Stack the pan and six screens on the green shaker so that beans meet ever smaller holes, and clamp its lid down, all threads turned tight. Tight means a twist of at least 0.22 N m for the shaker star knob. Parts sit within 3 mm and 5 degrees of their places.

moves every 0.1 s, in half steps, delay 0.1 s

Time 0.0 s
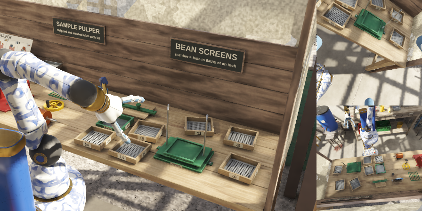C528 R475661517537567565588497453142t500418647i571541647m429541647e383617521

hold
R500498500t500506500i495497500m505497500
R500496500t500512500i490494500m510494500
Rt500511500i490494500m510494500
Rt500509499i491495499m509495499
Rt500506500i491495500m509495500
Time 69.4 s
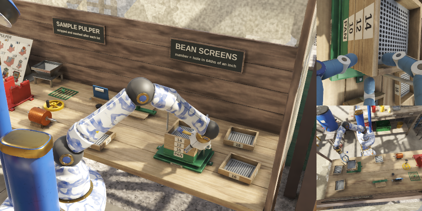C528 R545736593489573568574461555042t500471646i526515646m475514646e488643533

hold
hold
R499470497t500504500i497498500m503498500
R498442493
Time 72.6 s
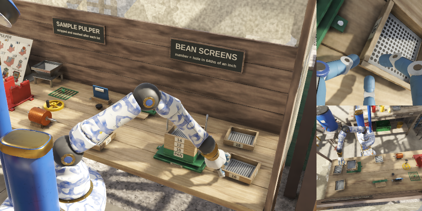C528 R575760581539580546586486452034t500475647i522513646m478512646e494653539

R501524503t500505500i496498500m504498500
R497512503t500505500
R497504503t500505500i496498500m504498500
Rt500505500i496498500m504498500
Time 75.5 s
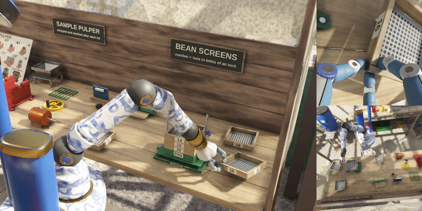C528 R572753578559579515560469426012t500487645i513508646m488508645e489644534

Ri476485482
hold
hold
R481480495503496499500
R457460489503494499500
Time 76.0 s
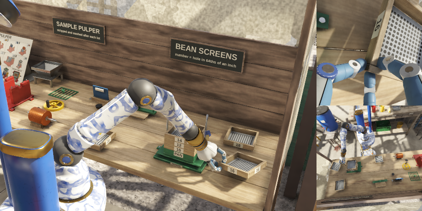C528 R571752578559579516561470427012t500488645i513508646m488508645e488643533

R436440483504492499500
R424434481506492500500
R419430477506490500500
R417430476506490500500
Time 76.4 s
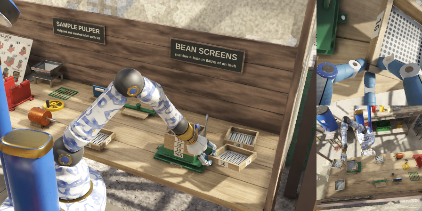C528 R558741575558578522564472429012t500488645i513508646m488508645e479633528

R418430479506488502500t501516491i475485482m525489483
R418432479506488502500e383442517
R418430479506490502500e373450528
R419426483508490501500
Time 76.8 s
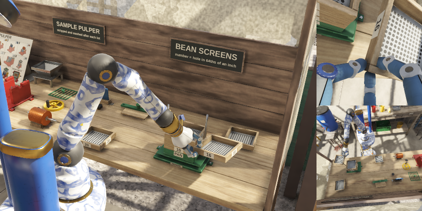C528 R540725570555578531571476433012t500488645i513508646m488508645e451618528

R410432484505490504500
R409440493505490504500
R407450509505488504500
R405460523507488505500
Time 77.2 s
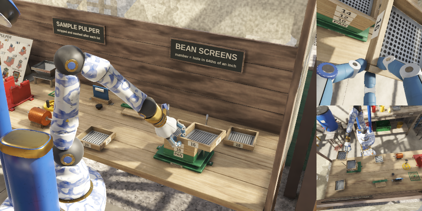C528 R521712569550577538576481438012t500488645i513508646m488508645e427614525

R407474541507488505500
R416488555505488504500
R444506567503490503500t501516492m526489483
R475520576503494503500t501516492i474486481
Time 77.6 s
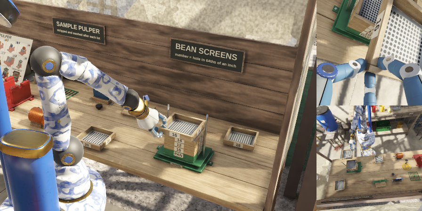C528 R504709580545577544581485443012t500488645i513508646m488508645e416614523

R508532584
R531540586
R540542585
R539540580t501515491
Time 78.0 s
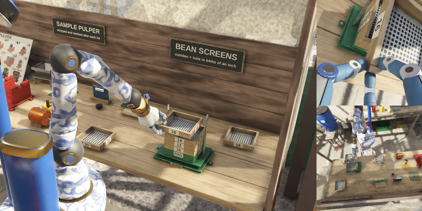C528 R509718597544578545582487444012t500488645i513508646m488508646e434615530

R531528567t501515491
R522518551t501515492m526489482
R513506528
Rt501514492
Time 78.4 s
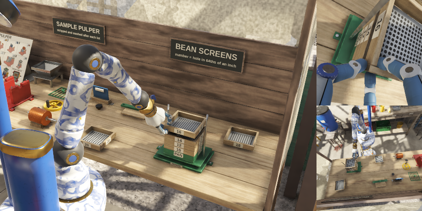C528 R514724608544578545582486444012t500488645i513508646m488508646e445618538

Rt501514492
R500494500t501515492
Rt501514492
Rt501514492
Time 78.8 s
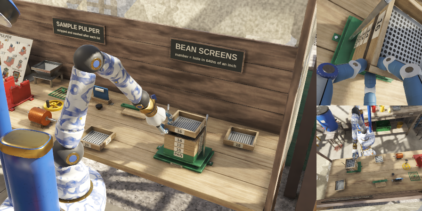C528 R514723608544578545582486444012t500488645i513508646m488508646e445618538

Rt501514492
Rt501514492
R499496502t501514492
R499494502t501514492
Rt501514493i474486481
Rt501514493
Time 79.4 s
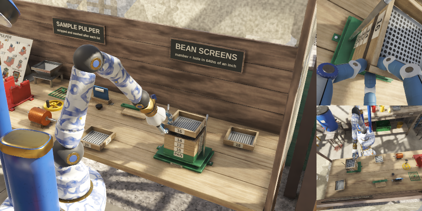C528 R514723608544578545582486444012t500488645i513508646m488508646e445618538

R500498500502500501500t501514493
Rt502514492
R500502500499500504500t502514492
R499508502495498509500t502514492
